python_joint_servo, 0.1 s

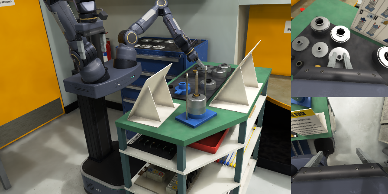R joints 11 -3 -5 90 -20 87 -16, 343 -400 1218, 0 0 -100, 0 -100 0, 110. L joints 63 43 48 116 -127 41 -84, 501 410 930, 57 27 -78, 42 -91 0, 20. Torso joints 587. Base. Camera 1067 -1106 1453, -52 75 -42, 84 54 -7
right.servo_j([0.197, -0.053, -0.085, 1.572, -0.340, 1.524, -0.282])
right.gripper.move(0.110)
left.servo_j([1.092, 0.750, 0.830, 2.017, -2.208, 0.716, -1.471])
left.gripper.move(0.020)
torso.move(0.587)
base.move(0.000, 0.000, 0.000)

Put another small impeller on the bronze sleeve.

right.servo_j([0.198, -0.051, -0.086, 1.574, -0.340, 1.521, -0.282])
left.servo_j([1.013, 0.678, 0.870, 2.031, -2.058, 0.723, -1.555])
left.gripper.move(0.000)
